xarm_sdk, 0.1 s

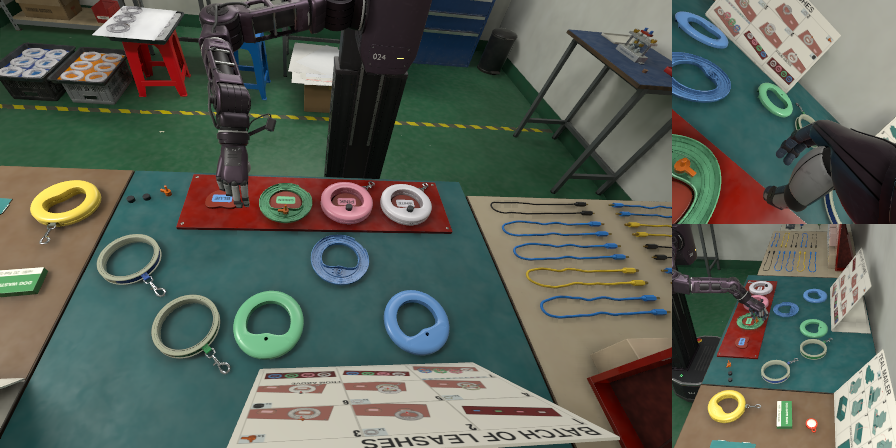R 544 -380 107, 0 0 -100, 100 1 0, 34, tips 12 16 105, 20 62 105, 6 62 105, -8 34 55, -18 33 50. Base. Camera 1063 -255 648, -63 11 -77, 6 99 10
arm.set_servo_cartesian([543.9, -380.0, 107.4, -179.8, -0.3, 90.8])
arm.set_gripper_position(355)
arm.move_thumb(12.0, 15.9, 104.6)
arm.move_index(19.8, 62.4, 105.4)
arm.move_middle(5.6, 61.9, 105.1)
arm.move_ring(-8.1, 33.6, 55.4)
arm.move_little(-17.5, 33.1, 49.6)
base.move(0.0, 0.0, 0.0)

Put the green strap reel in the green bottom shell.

arm.set_servo_cartesian([545.8, -386.3, 106.7, -179.8, -0.1, 89.5])
arm.set_gripper_position(359)
arm.move_thumb(12.1, 16.0, 104.6)
arm.move_index(19.4, 63.2, 105.8)
arm.move_middle(5.7, 61.8, 105.1)
arm.move_ring(-8.2, 34.3, 54.6)
arm.move_little(-17.3, 33.1, 49.6)
